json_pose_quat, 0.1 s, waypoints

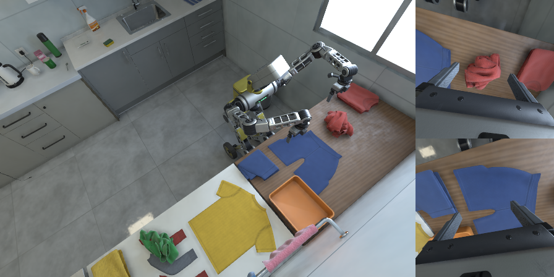R 455 -29 193, 0 0 -100, 0 100 0, 110. L 401 368 232, 0 0 -100, 0 100 0, 110. Base. Camera 776 -721 1345, -49 18 -86, 55 82 -14
{"right": {"position": [0.455, -0.029, 0.193], "rotation": [0.000, 0.000, 1.000, 0.000], "gripper": 0.110}, "left": {"position": [0.401, 0.368, 0.232], "rotation": [0.001, 0.000, 1.000, -0.001], "gripper": 0.110}, "base": [0.000, 0.000, 0.000]}

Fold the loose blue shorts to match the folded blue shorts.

{"base": [0.056, 0.000, 0.000]}
